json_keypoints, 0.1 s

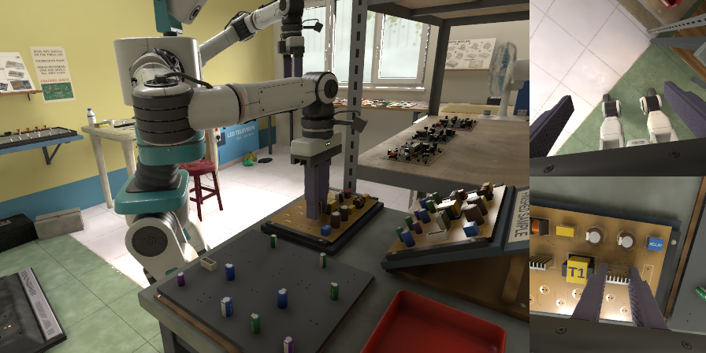R 376 -425 906, 0 -2 -100, -75 -66 1, 29. L 439 39 1119, 0 0 -100, 0 -100 0, 128. Base. Camera 170 -1041 1217, 14 93 -34, 99 -16 -4
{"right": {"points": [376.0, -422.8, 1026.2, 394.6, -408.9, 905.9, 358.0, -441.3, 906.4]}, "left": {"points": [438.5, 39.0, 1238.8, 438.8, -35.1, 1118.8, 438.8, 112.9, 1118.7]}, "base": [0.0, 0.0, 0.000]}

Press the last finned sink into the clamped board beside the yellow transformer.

{"right": {"points": [375.0, -422.9, 1024.7, 390.6, -411.8, 904.6, 360.8, -438.3, 904.9]}, "left": {"points": [438.5, 39.1, 1238.6, 438.8, -35.0, 1118.7, 438.7, 113.0, 1118.6]}}
